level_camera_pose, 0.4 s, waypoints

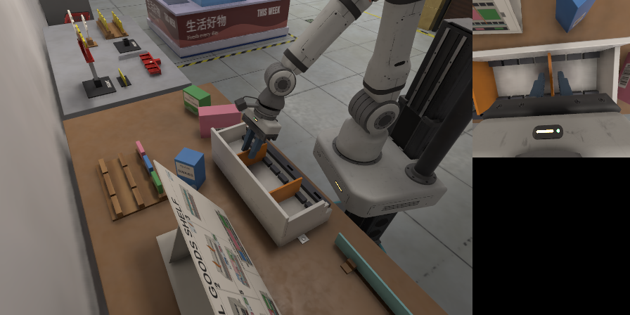R 49 553 611, -30 94 -17, -51 -1 86, 26. Base. Camera 665, 1 69 72, 100 -2 0
R512638403470594483449499586026 B500500500

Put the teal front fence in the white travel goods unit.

R521625393478595480433500575026
